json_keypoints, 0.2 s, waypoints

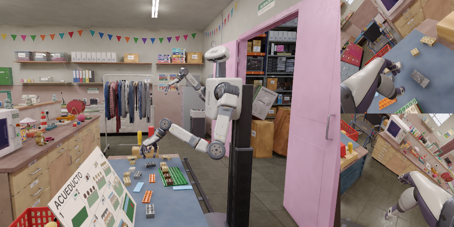R 339 -477 451, 0 0 -100, 100 0 0, 96, tips 15 -12 123, 21 106 124, 4 106 125, -13 107 122, -28 104 102. L 532 186 99, 0 1 -100, -100 -2 0, 42, tips 15 -18 124, 23 -75 125, 6 -75 125, -10 -42 64, -22 -40 57. Base. Camera 491 1399 522, -7 -99 -13, -100 7 0
{"right": {"points": [339.2, -476.8, 571.5, 281.2, -476.9, 451.4, 397.2, -476.9, 451.5], "thumb": [14.9, -12.0, 123.1], "index": [21.1, 105.6, 124.2], "middle": [3.9, 106.3, 125.3], "ring": [-12.6, 106.7, 121.6], "little": [-28.2, 104.4, 102.2]}, "left": {"points": [532.4, 185.0, 219.2, 501.3, 185.2, 99.2, 563.3, 186.1, 99.1], "thumb": [15.1, -18.1, 124.0], "index": [23.5, -75.1, 125.1], "middle": [6.5, -75.1, 125.2], "ring": [-9.7, -41.7, 63.8], "little": [-21.6, -39.8, 57.3]}, "base": [0.0, 0.0, 0.000]}

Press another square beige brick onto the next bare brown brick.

{"right": {"points": [339.3, -476.9, 571.2, 281.4, -476.9, 451.2, 397.4, -476.9, 451.3]}, "left": {"points": [573.3, 149.3, 220.0, 542.0, 150.7, 100.0, 604.4, 149.0, 100.0], "thumb": [15.2, -17.6, 124.0], "index": [23.5, -75.1, 125.0], "middle": [6.4, -75.0, 125.2], "ring": [-9.7, -41.7, 64.7], "little": [-21.5, -39.8, 58.1]}, "base": [0.0, 0.1, 0.000]}
